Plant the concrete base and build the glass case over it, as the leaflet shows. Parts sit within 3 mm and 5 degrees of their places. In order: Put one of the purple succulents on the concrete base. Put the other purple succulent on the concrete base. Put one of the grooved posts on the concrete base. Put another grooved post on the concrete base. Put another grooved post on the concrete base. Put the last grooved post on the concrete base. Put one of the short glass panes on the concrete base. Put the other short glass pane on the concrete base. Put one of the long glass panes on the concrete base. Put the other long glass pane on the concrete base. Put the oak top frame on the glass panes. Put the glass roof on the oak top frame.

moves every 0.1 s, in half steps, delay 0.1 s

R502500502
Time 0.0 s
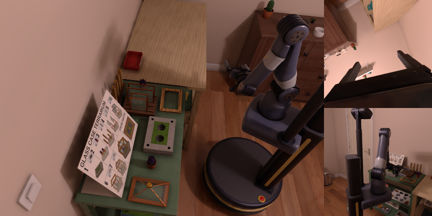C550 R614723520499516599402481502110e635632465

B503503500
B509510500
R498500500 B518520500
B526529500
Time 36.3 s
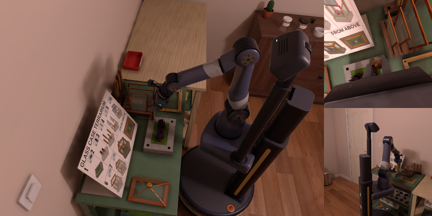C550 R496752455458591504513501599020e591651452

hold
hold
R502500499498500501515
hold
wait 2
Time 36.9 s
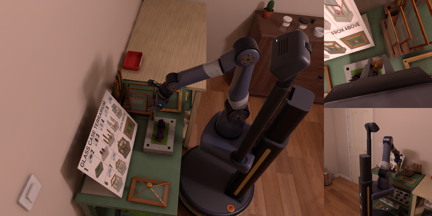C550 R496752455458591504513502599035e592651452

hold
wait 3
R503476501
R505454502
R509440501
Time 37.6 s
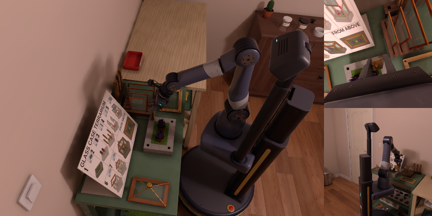C550 R496748455458591504513502599035e595651452

R504436505
R481438524
R455446546
R435466561503500501500
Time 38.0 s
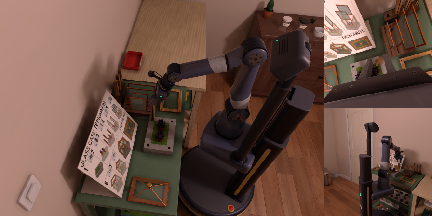C550 R494735458458591503513502599035e596650453

R424482572
R418496574
R418504574
R420508573501500502500
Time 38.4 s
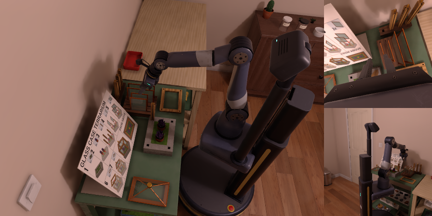C550 R477732473458590504513501599035e580654458

R422512572501500504500
R422518572
R421522571
R426526567501500504500
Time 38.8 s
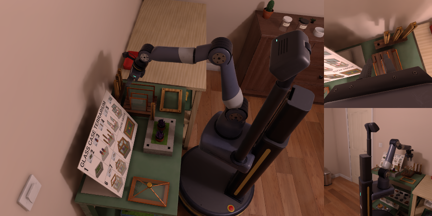C550 R459736489457590504512501599035e562663465

R437528556
R457524541
R473518525
R489508512
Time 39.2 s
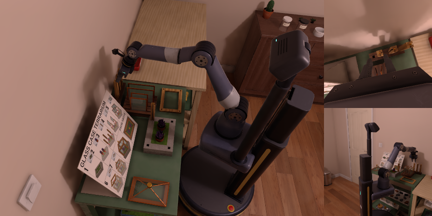C550 R447742499456590504512501599035e552672471

R499500503
hold
hold
hold
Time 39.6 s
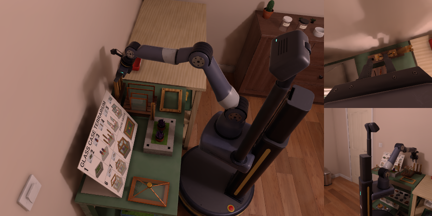C550 R446743500455589505512501599035e551672471

hold
hold
R504496501
hold
R504498499
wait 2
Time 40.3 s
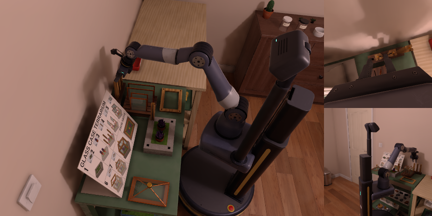C550 R446743500455589505512501599035e552672471

R498512501
R494526502
R490540501498498501500
R490542501
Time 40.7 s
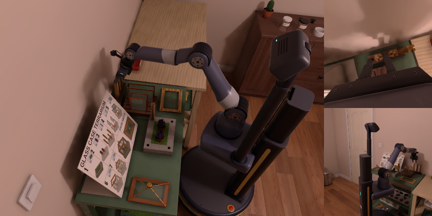C550 R445747500455589504512501599035e549674472

R490542501
R492536501
R494528500
R496518501
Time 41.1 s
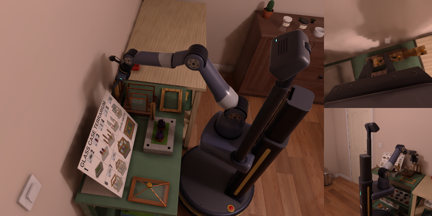C550 R442756500455589504512502599035e546678473

hold
R502500499
R502498499500500500465
hold
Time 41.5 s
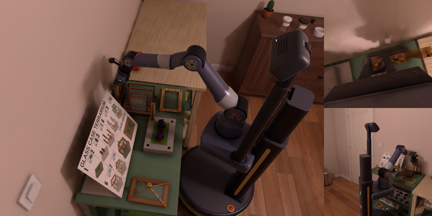C550 R442758500455589504512502599034e545678473

hold
hold
hold
hold
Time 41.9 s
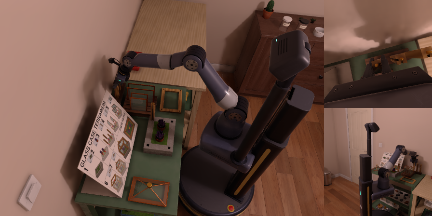C550 R441758500455589504512502599020e545678473

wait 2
R504480501
R504460501
R504448501
R506448494
R520442467
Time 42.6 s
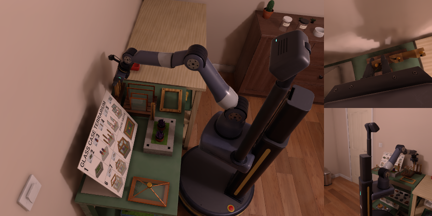C550 R442750500455589504511502599020e547676472

R537438438
R550444414
R557460403500502500500
R558474401
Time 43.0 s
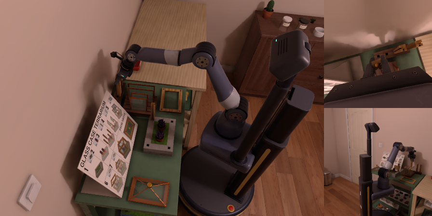C550 R450738486455589504512502599020e559665463

R561480398
R561488398
R561490396
R559494398
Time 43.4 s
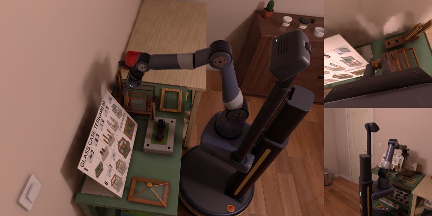C550 R463735463455589505513501599020e572657454

R559498398
R561502396
R557504399
R559510396
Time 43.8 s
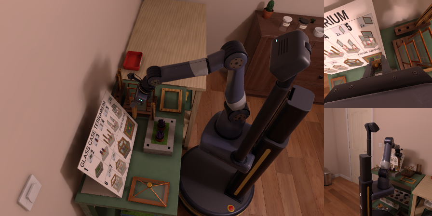C550 R476735441455589505513501599020e583653448

R557514399
R555522404
R548528415
R534532441
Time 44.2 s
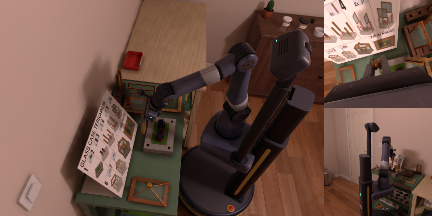C550 R488739420455589505513501599020e587652444

R519530470
R509518488
hold
hold
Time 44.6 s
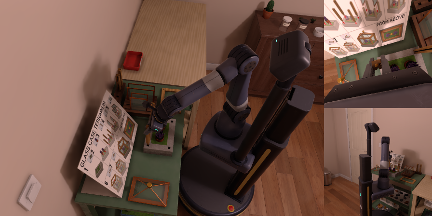C550 R491744413456590505513501599020e587653442

hold
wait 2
R499498503
hold
R501500504
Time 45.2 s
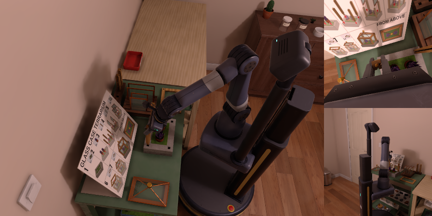C550 R491744413456590505513501599020e586653442

hold
hold
hold
R502502499
R502506499
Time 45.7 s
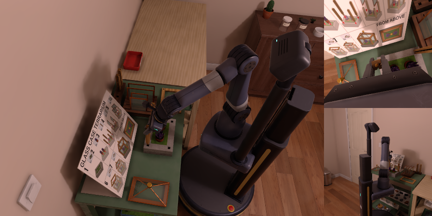C550 R491744413456590505513501599020e586653442

R502510499
R503510501
R503508501
R503508501
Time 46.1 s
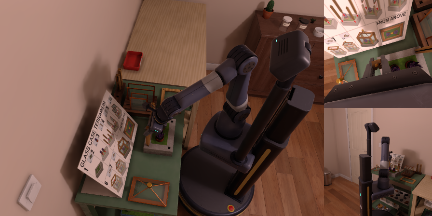C550 R491746413456590505513501599020e586653442

R501510502
R501510502
R501510502
R503508501
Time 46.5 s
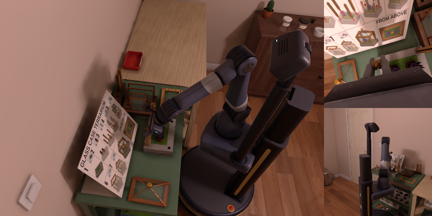C550 R491748413456590505513501599020e584653441

R503508501
R503510501
R503510501
R501508502
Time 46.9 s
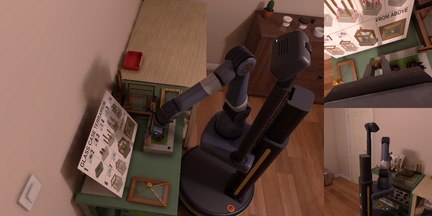C550 R491751413456590505513501599020e583654441

R501508502499500498500
R503508501
R503506501
R501498502
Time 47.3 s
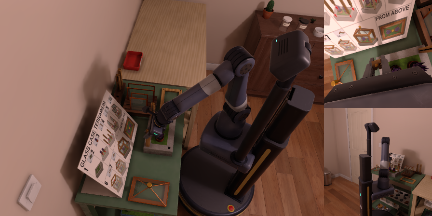C550 R491752413456590505513501599020e583654441

R501498502
hold
hold
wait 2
R503500501500500500515
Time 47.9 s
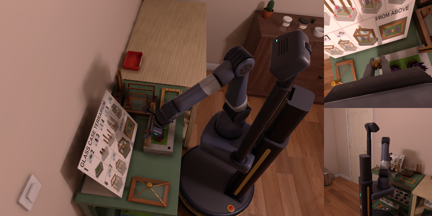C550 R491752413456590505513501599020e583654441

hold
hold
hold
hold
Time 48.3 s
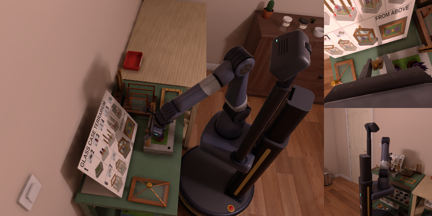C550 R491752413456590505513501599035e583654441

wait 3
R504474501
R507450502
R510434503
R505430509
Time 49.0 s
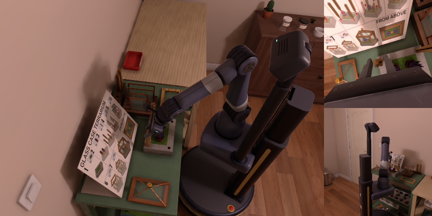C550 R492743413456590505513501599035e587653443

R493426534
R479432565
R468448588
R461468599
